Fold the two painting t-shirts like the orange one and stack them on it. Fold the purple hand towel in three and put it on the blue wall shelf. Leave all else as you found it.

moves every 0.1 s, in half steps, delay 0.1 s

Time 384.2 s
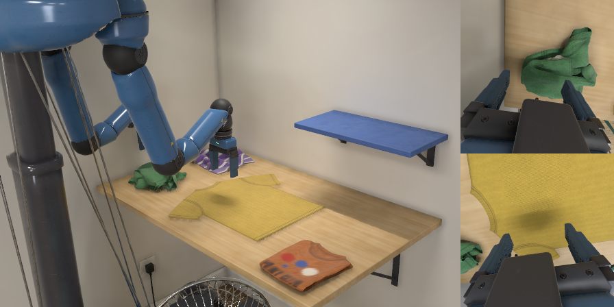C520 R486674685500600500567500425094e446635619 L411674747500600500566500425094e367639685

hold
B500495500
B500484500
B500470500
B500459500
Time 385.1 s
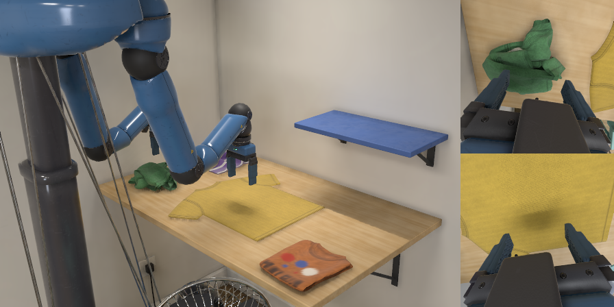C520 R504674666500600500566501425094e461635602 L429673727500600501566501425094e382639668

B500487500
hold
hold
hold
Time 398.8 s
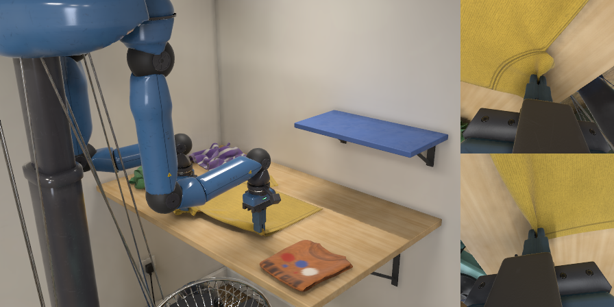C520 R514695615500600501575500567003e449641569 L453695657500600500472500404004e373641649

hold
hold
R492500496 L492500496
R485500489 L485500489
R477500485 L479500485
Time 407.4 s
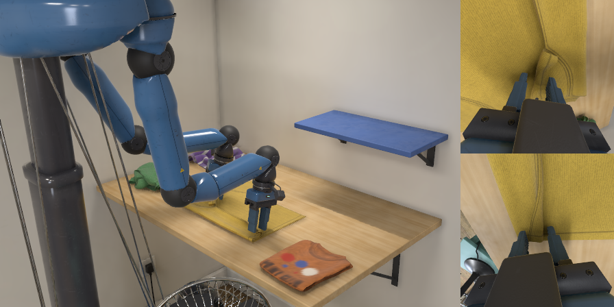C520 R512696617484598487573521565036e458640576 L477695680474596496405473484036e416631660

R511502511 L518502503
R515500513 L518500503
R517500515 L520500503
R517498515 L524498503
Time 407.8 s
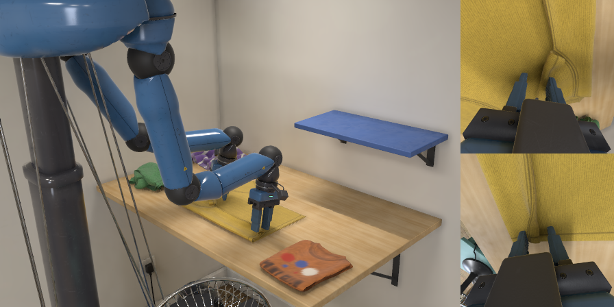C520 R515696619484598487573521565036e462639579 L481696680474596496405473484036e420629661

R517498515 L524498503
R517498515 L524498503500500498500
R519496517 L524498503500500496500
R517496517502500498500 L524496503500500496500
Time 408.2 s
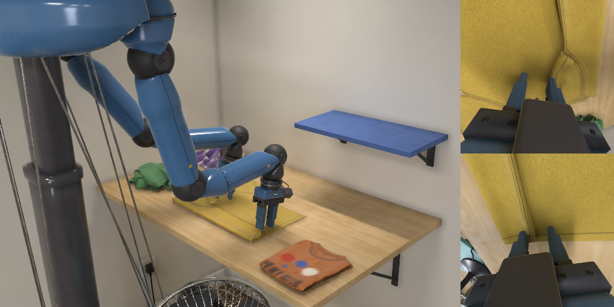C520 R519696623484598487573521565036e466638582 L486696681475597496405474484036e425625663

R517494515502500496500 L522494503502500496500
R515494513 L522494503502500494500
R513494511502500498500 L518496503
R511494509 L514496503500500496500
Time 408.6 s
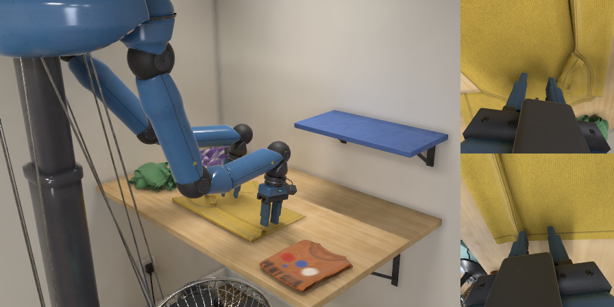C520 R523695626486598488573519565036e468637584 L491695682478597497404477484036e428623663

R510496507502500498500 L512496501
L506498500
hold
hold
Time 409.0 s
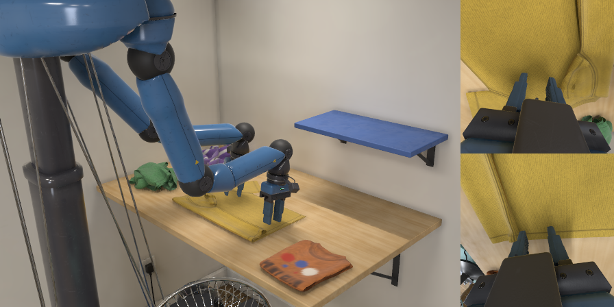C520 R524694627487598489574517566036e469637585 L493694682479598497404479484036e429623663

R504496504 L492496500500500498497
R509494509502500498497 L486492499500500496500
R513490513502500496500 L480490499500500494500
R515490515504500496500 L476490499500500494500
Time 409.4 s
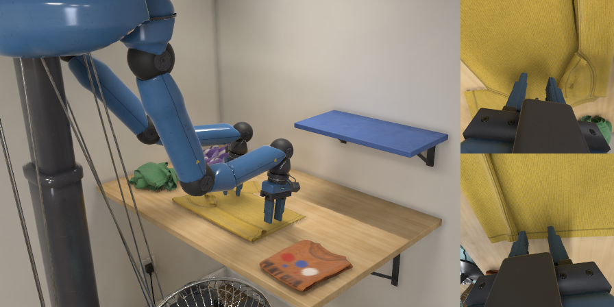C520 R526694629488599490574516566036e470636586 L491693682481598497403481484033e424626662

R519490515504500496500 L472490498500500494492
R521490515504500494500 L468490498502500494486
R525490520504500494500 L466492496502500494500
R527492522504500494496 L466494496500500492495
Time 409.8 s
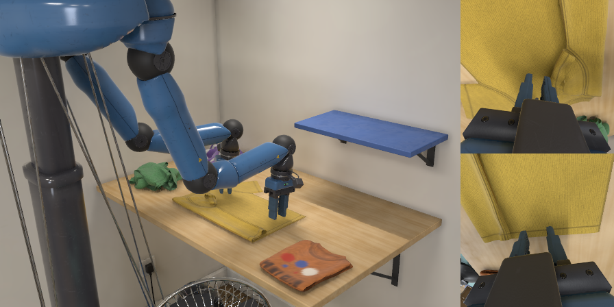C520 R530692632491599493574512566033e473635588 L485691682486599498402486484019e415632660

R529496524504500494500 L462496496500500492500
R531498524504500494500 L460500496500500492495
R532500526504500494500 L456504493500500492500
R536500528504500494500 L452508491502500494500
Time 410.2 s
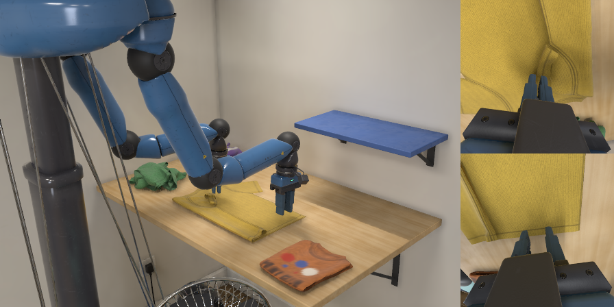C520 R537691638495600496575507566029e477633591 L476691681493600499402493484007e402637657

R536502530504500494500 L454512491502500494500
R534504528504500496497 L458514493500500492493
R527504522504500496500 L470514496500500494500
R521504515504500496500 L480514497500500496500
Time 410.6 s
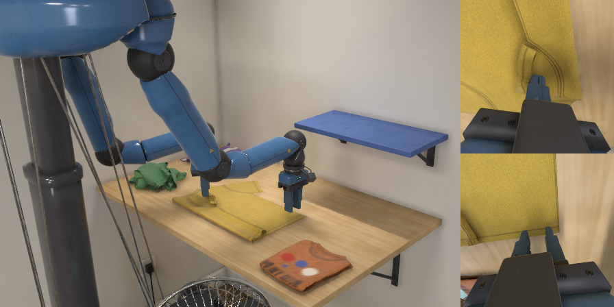C520 R544692644498600499575502567029e483629595 L467693679498600500401498483000e391640654

R513506511 L490512497
R510506507 L494514498
R508506506 L496514498
R506506504 L496512498
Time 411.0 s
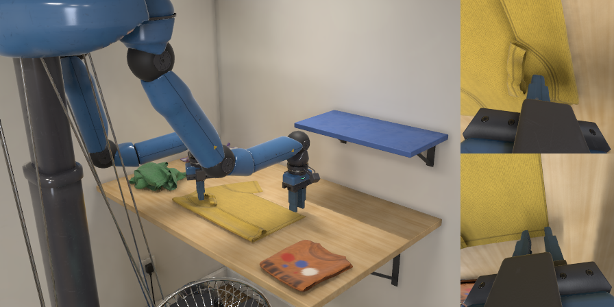C520 R547693646499600500575500567026e485628597 L465696679500600500401500484000e389640653

R502506502 L498510500
R500506500 L500508500
L500504500
hold
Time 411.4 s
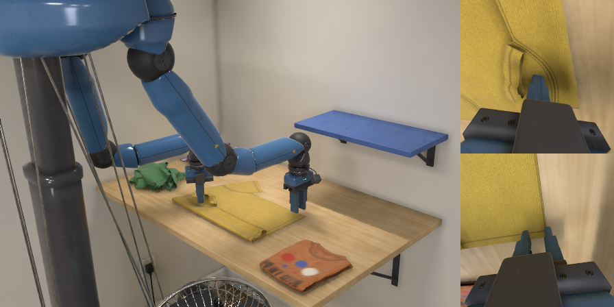C520 R548695647499600500575500567026e485628597 L464698678499600500401499484000e389640653

hold
L504500500
L510500501
L514500503
L516498503
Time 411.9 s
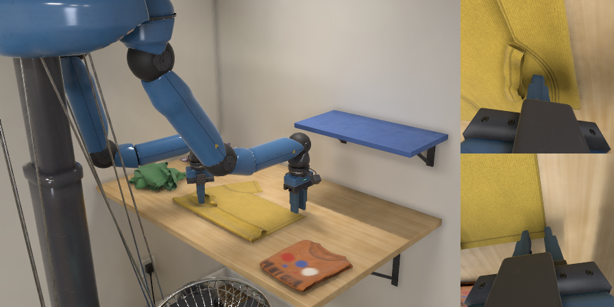C520 R548694647499600500575500567026e485628597 L466699679499600500401499484000e391640654

L518500503
L520500503
L522498503
L522498503
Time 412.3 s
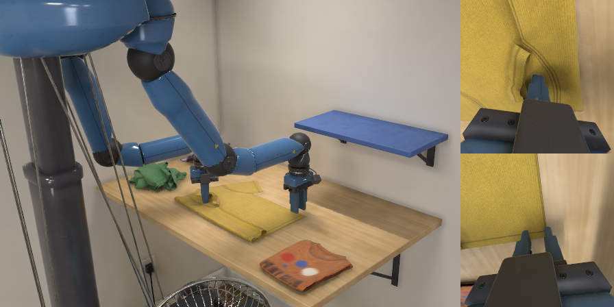C520 R548695647499600500575500567026e485628597 L469699679499600500401499484000e394639654

L524500503
L524500503
L524500503
L526498504
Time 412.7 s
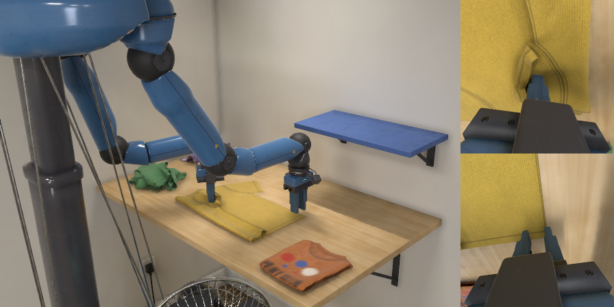C520 R548695647499600500575500567026e485628597 L475699680499600500401499484000e400638656

L524498503
L522498503
L520498503
L520496503
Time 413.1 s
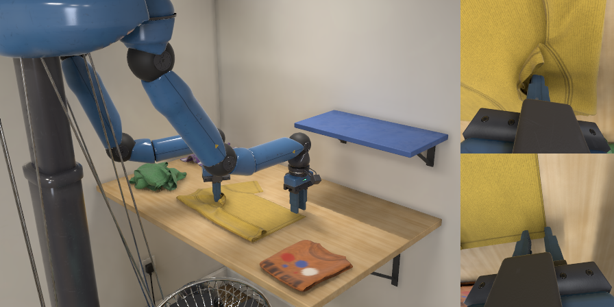C520 R548695647499600500575500567026e485628597 L480698681499600500401499484000e405636658

L518496503
L518498503
L514498503
L510498501
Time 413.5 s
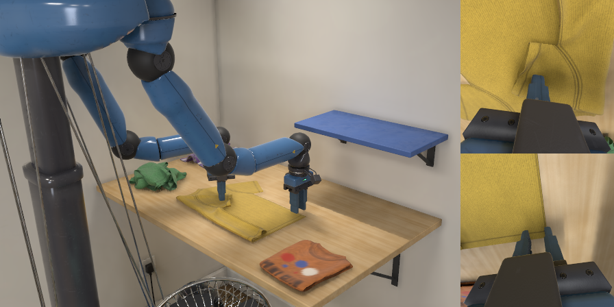C520 R548695647499600500575500567026e485628597 L484698682499600500401499484000e408635659

L506498500
hold
hold
L502482502500500500510
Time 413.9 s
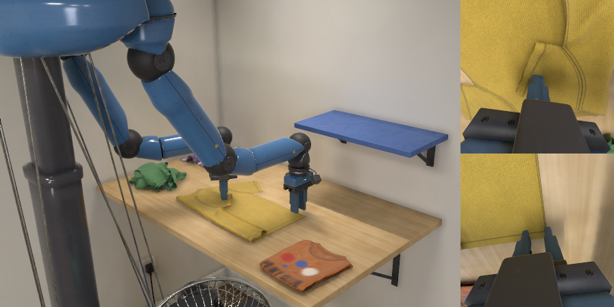C520 R548695647499600500575500567026e485628597 L485698682499600500401499484000e409634659

L506466504500500500513
L511466511
L517476515500500500519
L525482524
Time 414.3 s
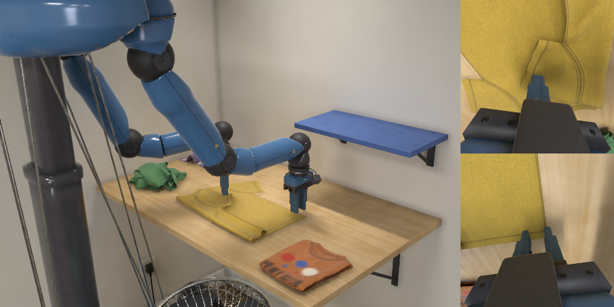C520 R548695647499600500575500567026e485628597 L487692684500600500401500484012e412633660

L534488532500500500506
L542492541
L543494543500500500503
L540496540
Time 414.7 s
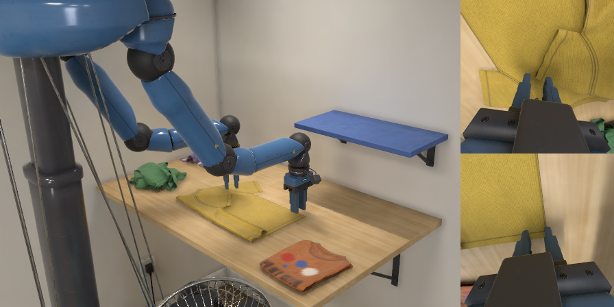C520 R548695647499600500575500567026e485628597 L495690691499600500401499484028e421627665

L534496534
L521498519
hold
hold
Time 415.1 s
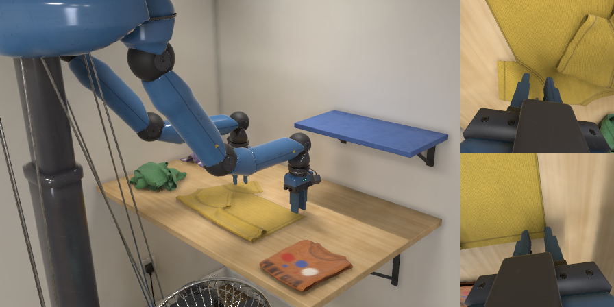C520 R548695647499600500575500567026e485628597 L501689697499600500401499484028e427623668

hold
R500498500
L500498500
R500498500e498512500 Le498514498
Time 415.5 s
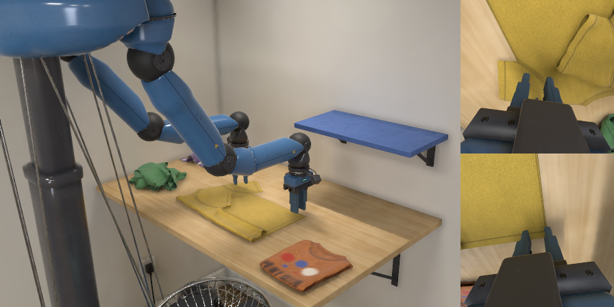C520 R548694647499600500575500567026e485628597 L501689697500600500401500484028e427623668

Re498524500 L500498500e498524498
Re498530500 Le498530498
Re498532500 Le500532500
R500498500e500536500 Le500536500
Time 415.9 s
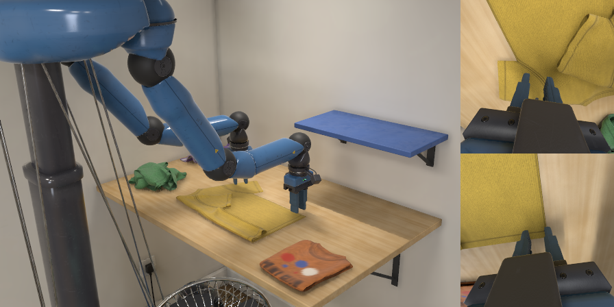C520 R548694647500600500575500567026e485634597 L501689697500600500401500484028e426629668

Re500538500 Le500538500
Re502538502 Le502538500
Re502536502 Le502536500
R500500500e502532502 Le504532500
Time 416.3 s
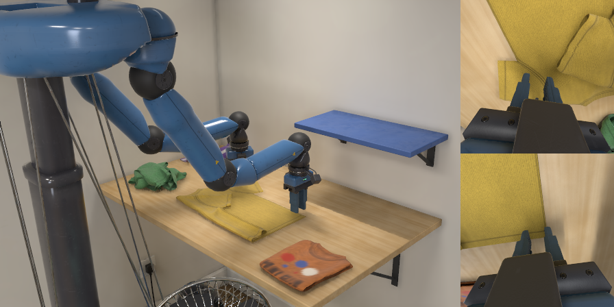C520 R548694647500600500575500567026e485642597 L501689697500600500401500484028e427638668

Re502528502 L500500500e504526500
Re502522502 Le502522500
R500500500
hold
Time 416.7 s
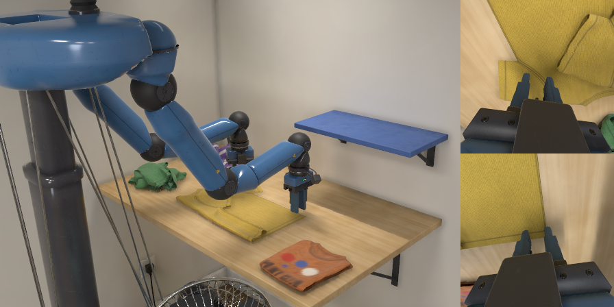C520 R548694647500600500575500567026e486647598 L501689697500600500401500484028e427642669

hold
hold
L496502498500500500497
L486502495500496500500
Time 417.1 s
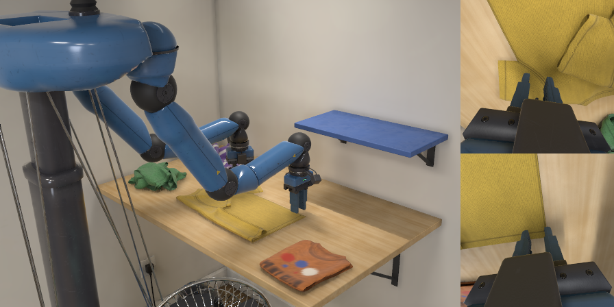C520 R548694647499600500575500567026e486647598 L501689697500600500401500484028e427642668

L474500492500492500500
L463500488500490500500
L457502485500488500500
L451504483500486500490
